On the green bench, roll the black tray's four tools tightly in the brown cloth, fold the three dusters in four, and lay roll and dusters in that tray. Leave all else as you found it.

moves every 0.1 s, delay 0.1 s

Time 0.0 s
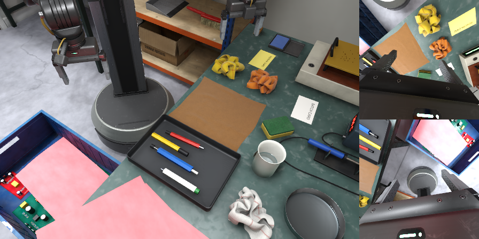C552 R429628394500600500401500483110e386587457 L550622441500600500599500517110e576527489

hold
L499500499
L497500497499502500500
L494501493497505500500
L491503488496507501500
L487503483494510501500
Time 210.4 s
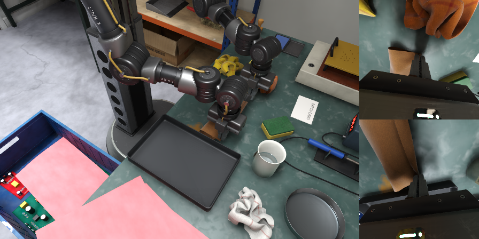C552 R534676373500600500582500442002e462617401 L567676419500600500582500442003e527614485

R497506502 L497505503
R497504502 L497504503
R497502502
R499501500500500500511 L500502500500500500511
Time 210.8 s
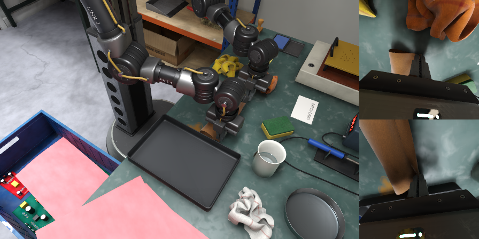C552 R533678374500600500582500442002e461617401 L566678420500600500582500442003e526615486

R502501497 L502501498
R504501496 L504500497
R504500498
hold
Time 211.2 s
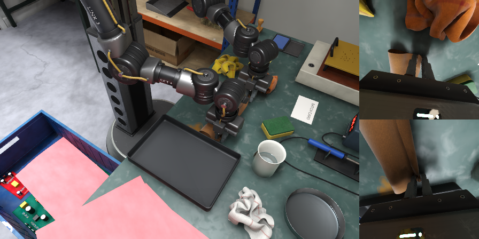C552 R534678373500600500582500442014e462617401 L567678419500600500582500442014e526614485

L500500500
hold
hold
hold
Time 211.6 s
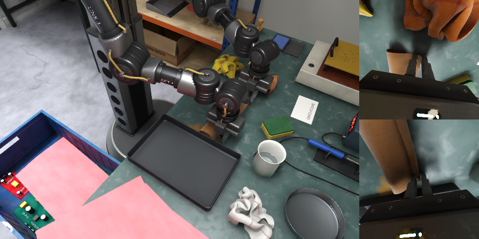C552 R534678373500600500582500442013e462617401 L567678419500600500582500442014e526614485

hold
hold
hold
R503500498500500500503 L503500498
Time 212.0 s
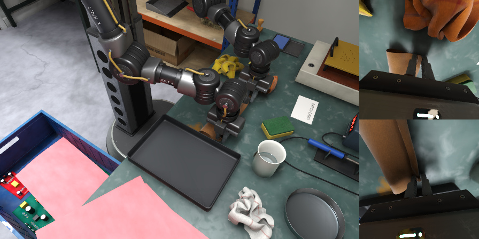C552 R534678373500600500582500442013e462617401 L567678419500600500582500442014e526614485

R506500496500500500505 L506499496500500500504
R507499495 L507499495e508497496
R506499496 L506500496500500500506
R506498497 L506499497
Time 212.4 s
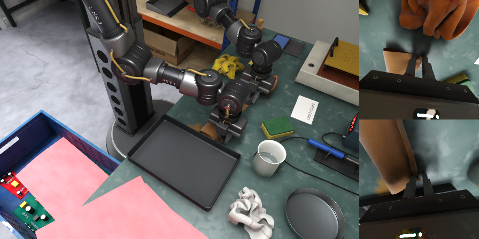C552 R536678371500600500582500442019e465616400 L569678417500600500582500442020e529613483

R504498497500500500506 L504498497500500500505
R503496497 L503495498
R503492498500500500506 L503492498500500500505
R502488499 L502489498
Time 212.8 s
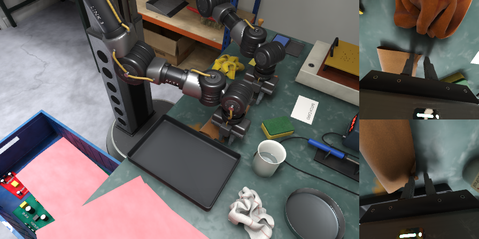C552 R538677370500600500582500442025e466615399 L571677416500600500582500442025e530612482

R501487499500500500508 L501486499500500500508
R499486501 L498485501
R496485503500500500508 L496486503500500500508
R492485506 L492486505
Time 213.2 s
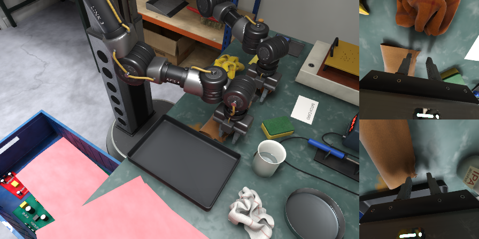C552 R539672370500600500582500442038e466615398 L571672416500600500582500442038e530612482

R490486507500500500508 L490486507500500500509
R489489508 L489489508
R489492507500500500507 L489492508500500500507
R490497507 L489496507
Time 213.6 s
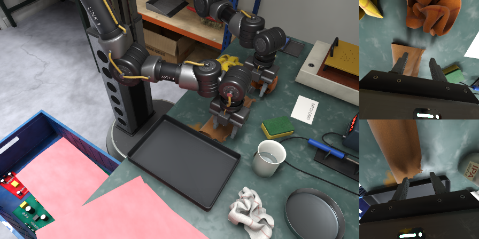C552 R535666373500600500582500442054e462617399 L567666419500600500582499442055e527614486

R490500507500500501507 L490499506500500500506
R491500506 L491500506
R491500506500500500507 L491501507501500500507
R490501507e489503500 L491500507
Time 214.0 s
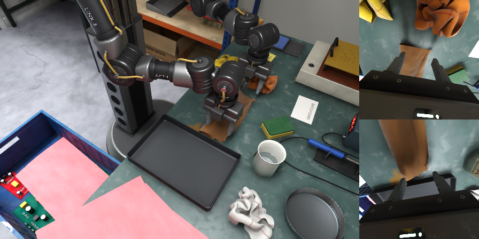C552 R530665376500600500582500442075e456618401 L563665422501600499582499442074e524616490

R490500506500500500506 L490501507500500501507
R490501506 L490501506
R491501506 L491501505
R495501504 L495501504
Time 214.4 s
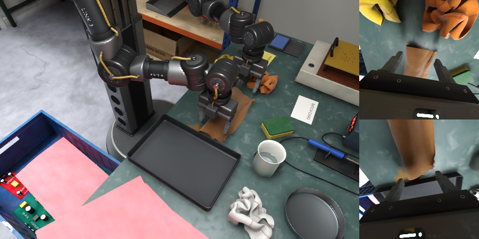C552 R526665379500600500582500442081e452620401 L558665425500600500582500442082e521618494

hold
L500500500
R500500500
hold
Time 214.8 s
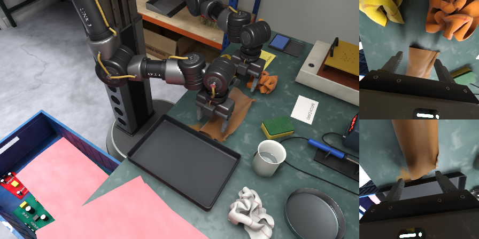C552 R525665379500600500582500442081e451620401 L558665426500600500582500442082e521618494

hold
R499506501 L499505500
R499511501 L498511500
R498512501 L498513500
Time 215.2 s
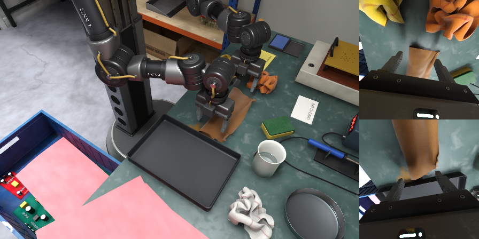C552 R525667380500600500582500442081e451620402 L557667426500600500582500442082e521618494

R498511501 L498512500500500500497
R499511501 L498511500
R500510501 L498510500
R500510501 L499509500
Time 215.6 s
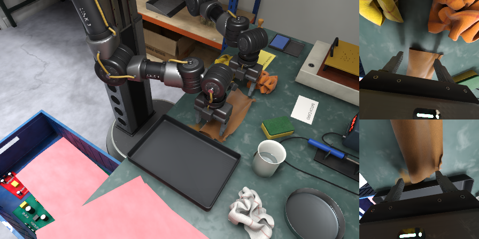C552 R524672380500600500582500442081e450620403 L557672425500600500582500442079e520618494

R500509500 L499509500
R499509500 L500509500
R499508500 L500508501
R499507500 L500507500
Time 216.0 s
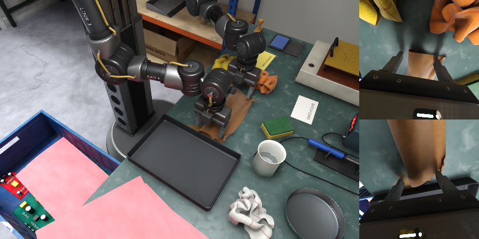C552 R524676380500600500582500442081e450620404 L556676426500600500582500442079e520618494

R500507500 L499507500
R500507500 L499506500
R500506500 L500506500
hold
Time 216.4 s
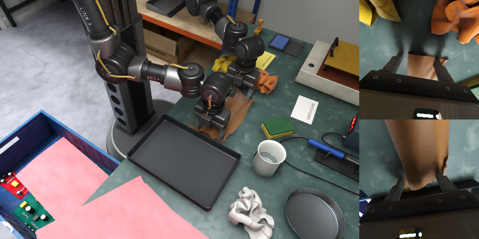C552 R524679380500600500582500442081e451620405 L556679426500600500582500442079e520618494

hold
hold
R500501500500500500491 L500502501501500500494
hold
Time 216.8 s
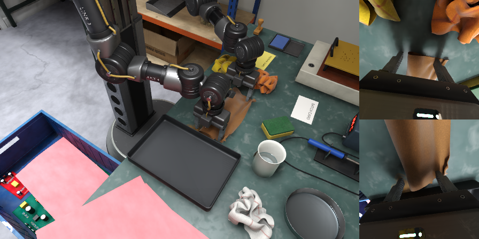C552 R524679380500600499582500442081e451620405 L556679425500600500582500442079e520618494

hold
hold
R499500500501500500493 L499502501500500501492
hold
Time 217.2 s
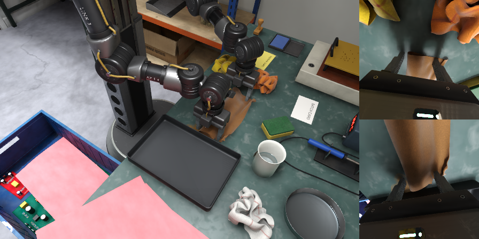C552 R524679380501600499582499442073e450620405 L556679425501600500582499442073e521618495

hold
R500501500500500501500
R500501500500500501492 L499502502501501501493
hold
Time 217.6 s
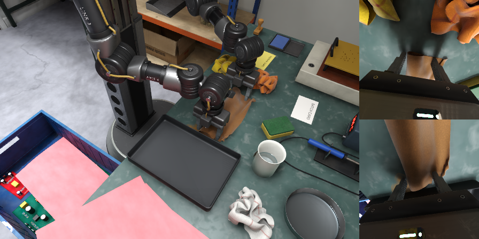C552 R524679380500600500582500442060e451620405 L556679425501600499582499442059e520618495

L499502502501500501497
hold
R499501501500500500492 L498502502501500501494
hold
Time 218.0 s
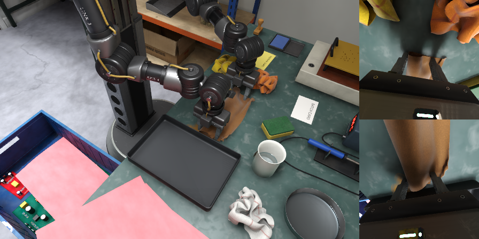C552 R524679380500600500582500442052e450620405 L556679425501600499581499442051e520618495

hold
hold
R499500501500500501493 L499503502501500501492
hold
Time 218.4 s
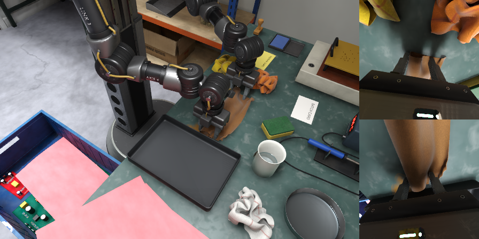C552 R524679380501600499582499442051e450620405 L556679425501600500581499442051e520618495

R500501500
hold
R500501500501500500492 L499503502500500501493
hold
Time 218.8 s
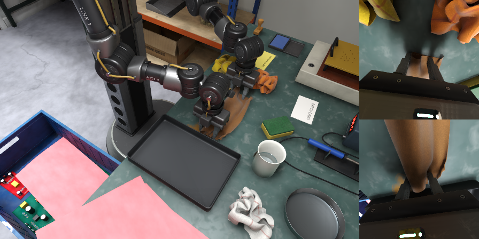C552 R524679380500600499582500442037e450620405 L556679425501600499581499442037e521618495

L498502502
hold
R499501500500500500493 L498503502501499501492
hold
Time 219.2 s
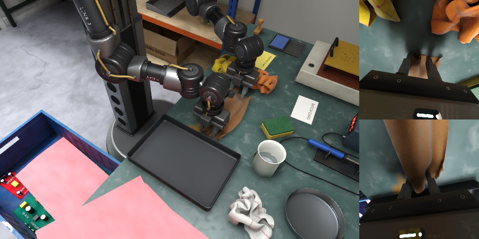C552 R524679380500600500582500442030e450620405 L556679425501600499581499442030e520618495

R499501501
hold
R499501500500500501492 L499503502501500501492
hold
hold
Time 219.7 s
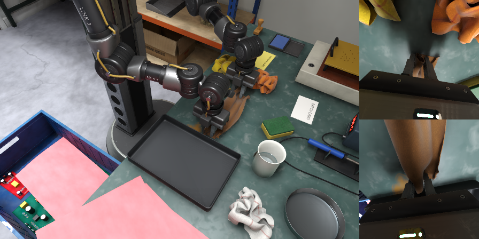C552 R524679380500600500582499442022e450620405 L556679425501600499582499442022e520618495

hold
R499501500500500500492 L498503502501500500492
hold
hold
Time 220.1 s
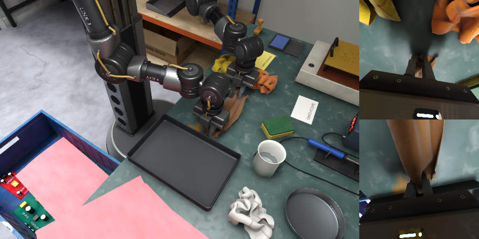C552 R524679380500600500582499442014e450620405 L556679425501600499582499442015e520618495

hold
R499501500500500501494 L499503502501500501494
hold
L499503503
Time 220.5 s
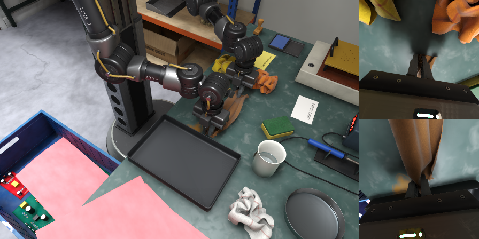C552 R524679381500600499582499442010e450620405 L556679425501600499582499442009e520618495

hold
R499501500501500500495
R499501500500500500495
hold
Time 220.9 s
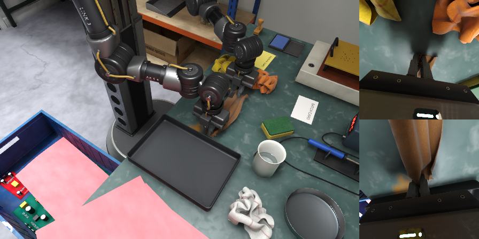C552 R524679381500600500582500443006e450620405 L556679425501600499582499442009e520618495

hold
hold
hold
hold
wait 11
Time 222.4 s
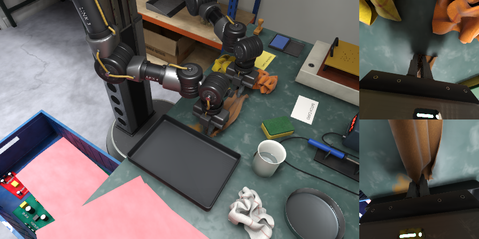C552 R524679381500600499582499442006e450620405 L556679425501600499582499442009e520618495

hold
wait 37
R499500500 L499501502
R499498500 L499500502
R500497500 L500498502
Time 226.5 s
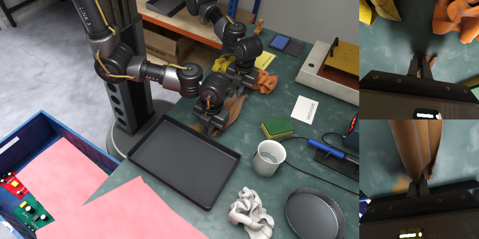C552 R523679381500600499582499442006e450620405 L556679426501600500582499442009e520618495

R500495499 L500496502
R500494499 L500495501
R501494499 L501495500
R501494500 L501494500
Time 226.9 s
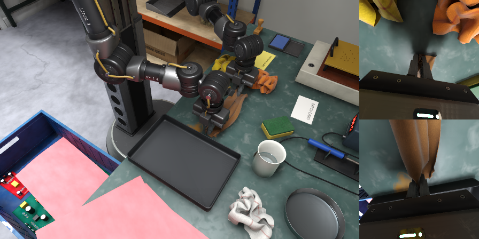C552 R523677381500600499582500442006e450620404 L555677426500600500582500442008e520618495

R501494500 L501493499
R501493499 L501493499
R502491498 L502492499
R502490498 L502491499
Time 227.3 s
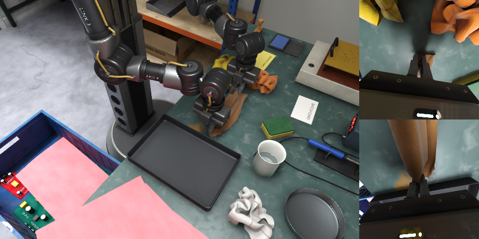C552 R524674380500600499582499443006e450620403 L556674426500600500582500442008e520618495

R502491499 L502491498
R502492499 L502491498
R502492498 L503492498
R503492498 L503493498
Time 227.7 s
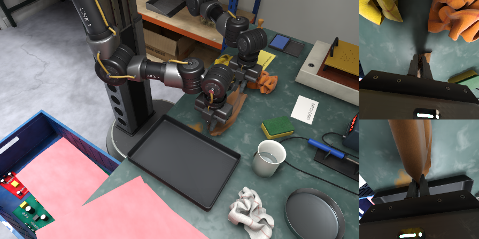C552 R525670380500600499582500442006e451620402 L557670425500600500582500442008e521618494

R503493498 L503493498
R503494498 L503493498
R503494498 L503494498
R503494498 L503495498
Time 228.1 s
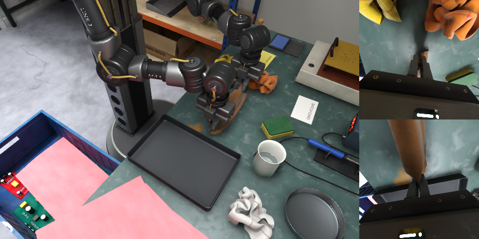C552 R526668379500600499582500442006e452620402 L558668424500600500582500442008e522618493

R503495498 L503495498
R502497499
hold
hold
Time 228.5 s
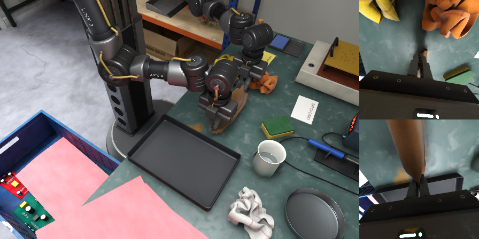C552 R527666378500600499582500442006e453619401 L559666423500600500582500442008e523617492

hold
hold
hold
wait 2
R500497500 L500497500
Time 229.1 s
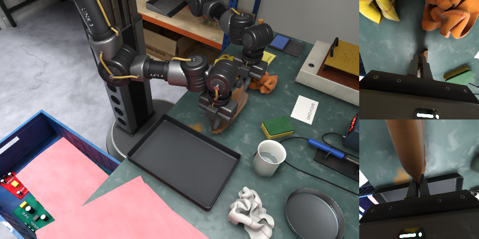C552 R527666378500600499582500442006e453619401 L559666423500600500582500442008e523617492

R500495500 L500495500
R500493500 L500493500
R499493500 L499493500
R499493500 L499492500
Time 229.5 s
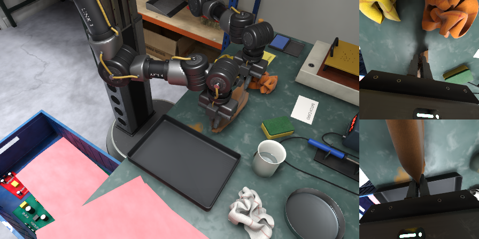C552 R527664378500600499582499442006e453619400 L559664423500600500582500442008e523617492

R499493501 L499492501
R500493501 L500493501
R500494500 L500495501
L500497500
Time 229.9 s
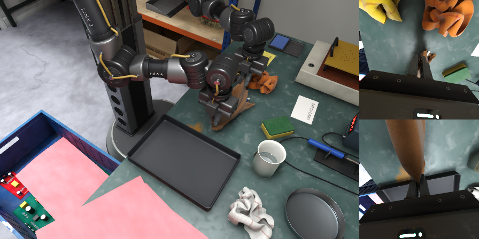C552 R527661378500600499582499442006e453619400 L559661424500600500582500442008e523617492

R499499500
hold
hold
hold
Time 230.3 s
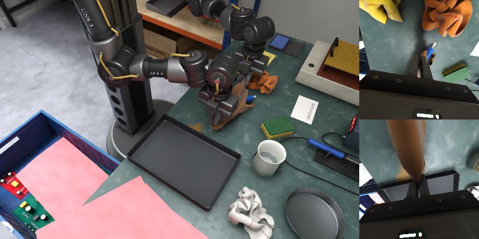C552 R527660378500600499582500442006e453619400 L559660424500600500582500442008e523617492

R501503500 L498503501
R501507500 L497507501
R501509499 L496509502
R501509499 L496509502
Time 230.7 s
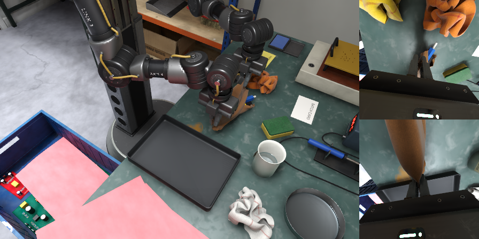C552 R527663378500600499582500442006e454619400 L558663424500600500582500442008e522617492

R501508499 L495509502
R501508500 L495508502
R501508500 L495508502
R501508499 L495508502
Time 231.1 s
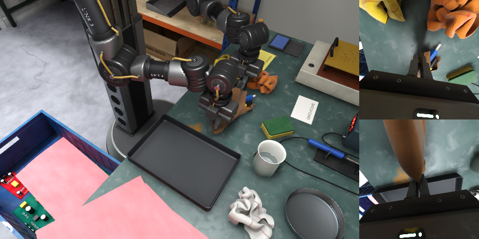C552 R527667378500600499582500442006e454619401 L556667425500600500582500442008e521618494

R501509499 L494509503
R502508499 L493509504
R501508499 L492509504
R501509499 L492509504
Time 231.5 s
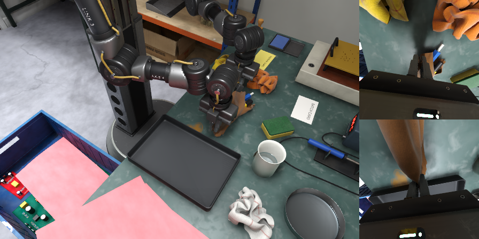C552 R528670377500600499582500443006e454619402 L553671426500600500582500442008e519619496

R501509500 L492509503
R501508499 L492508503
R501507499 L493508504
R500507500 L494507503
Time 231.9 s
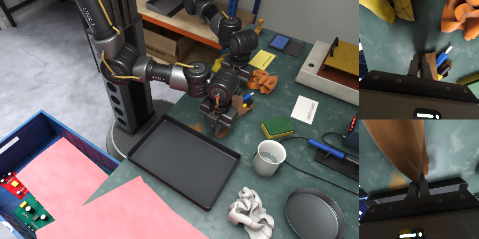C552 R528674377500600500582500442006e455619402 L550674428500600500582500442008e517619499

R500506500 L495506502
R500506500 L496505502
R500506500 L497505502
R500505500 L497504501
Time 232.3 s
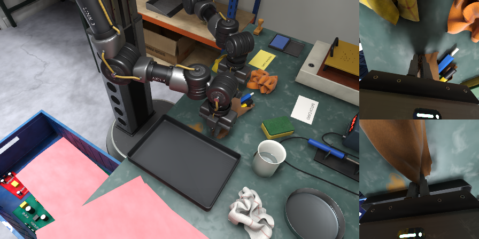C552 R528677377500600499582500442006e455619403 L548676429501600500582500442008e517620500

R500504500 L498504501
R500504501 L499503501
hold
hold
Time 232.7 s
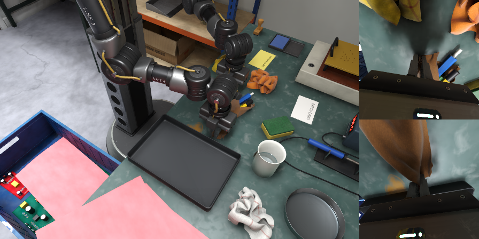C552 R529678377500600499582500442006e455619403 L547678429500600500582500442008e516620500

hold
L499500500
hold
L500500500
hold
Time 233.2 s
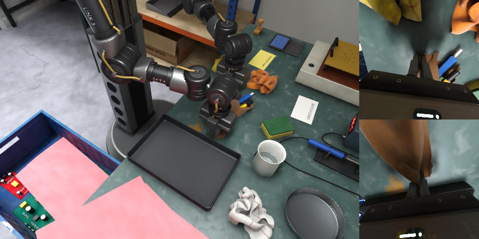C552 R529678377500600499582500442006e455619403 L547678429500600500582500442008e516620500

hold
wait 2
R500500500500500500516 L500500500500500500514
hold
hold
